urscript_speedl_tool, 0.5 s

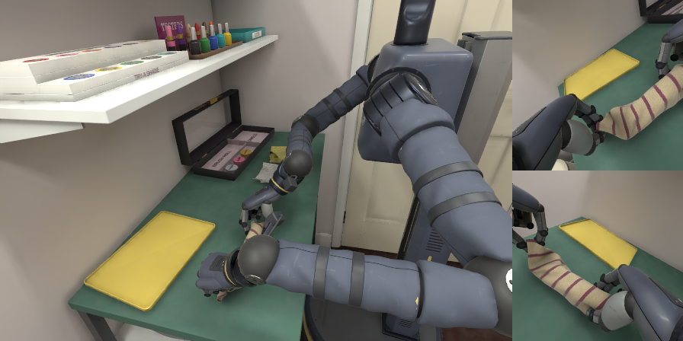R -30 518 558, -7 96 -27, -99 -3 12, 16, tips 16 29 124, 24 61 126, 6 59 125, -10 40 65, -22 39 59. L -94 511 392, 2 98 18, 89 7 -44, 0, tips 15 -42 123, 24 -54 125, 6 -53 124, -10 -43 56, -22 -42 51. Base. Camera 1021, -3 50 87, 100 6 0

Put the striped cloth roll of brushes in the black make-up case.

speedl(in_tool([0.004, 0.003, -0.032, 0.00, 0.00, 0.00]), a=5) # right
rq_move(217) # right
set_thumb([0.000, 0.000, 0.000]) # right
set_index([0.000, 0.000, 0.000]) # right
set_middle([0.000, 0.000, 0.000]) # right
set_ring([0.000, 0.000, 0.000]) # right
set_little([0.000, 0.000, 0.000]) # right
speedl(in_tool([0.010, -0.006, -0.035, 0.00, 0.00, 0.00]), a=5) # left
rq_move(255) # left
set_thumb([0.000, 0.000, 0.000]) # left
set_index([0.000, 0.000, 0.000]) # left
set_middle([0.000, 0.000, 0.000]) # left
set_ring([0.000, 0.000, 0.000]) # left
set_little([0.000, 0.000, 0.000]) # left
set_base([0.000, 0.000, 0.000])
